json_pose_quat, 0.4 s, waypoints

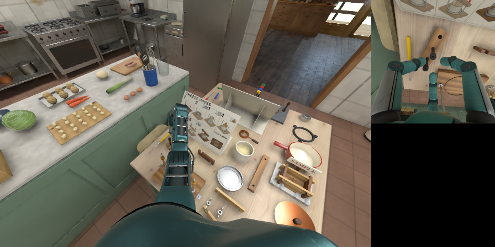R 622 -215 951, 0 0 -100, -100 -10 0, 36, tips 0 -27 152, 23 13 152, -23 13 153. Base. Head -26 49. Camera 101 -34 1643, 59 -29 -75, -43 -90 0
{"arm": {"position": [0.622, -0.215, 0.951], "rotation": [0.001, 0.741, -0.671, -0.002], "gripper": 0.036, "thumb": [0.000, -0.027, 0.152], "index": [0.023, 0.013, 0.152], "middle": [-0.023, 0.013, 0.153]}, "base": [0.000, 0.000, 0.000], "head": [-0.449, 0.850]}

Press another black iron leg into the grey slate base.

{"arm": {"position": [0.622, -0.215, 0.943], "rotation": [0.001, 0.742, -0.670, 0.000], "thumb": [0.000, -0.026, 0.152], "index": [0.023, 0.014, 0.152]}, "head": [-0.446, 0.850]}
